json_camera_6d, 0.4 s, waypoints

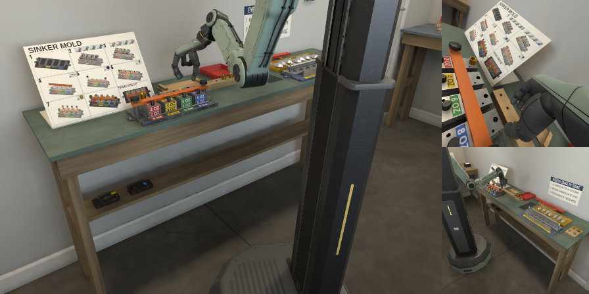R -145 -300 1476, -4 87 49, -93 -20 29, 43, tips 19 25 149, 31 87 150, 8 87 150, -13 48 79. Base. Camera 1420, -1 -87 -49
{"arm": {"position": [-0.145, -0.300, 1.476], "rotation": [-0.355, 0.444, -0.822, -0.934, -0.205, 0.292], "gripper": 0.043, "thumb": [0.019, 0.025, 0.149], "index": [0.031, 0.087, 0.150], "middle": [0.008, 0.087, 0.150], "ring": [-0.013, 0.048, 0.079]}, "base": [0.000, 0.000, 0.000]}

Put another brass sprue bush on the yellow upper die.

{"arm": {"position": [-0.041, -0.340, 1.568], "rotation": [-0.528, 0.414, -0.742, -0.849, -0.279, 0.448], "gripper": 0.042, "thumb": [0.019, 0.025, 0.149], "index": [0.031, 0.087, 0.150], "middle": [0.008, 0.087, 0.150], "ring": [-0.013, 0.048, 0.079]}, "base": [0.000, 0.000, 0.000]}
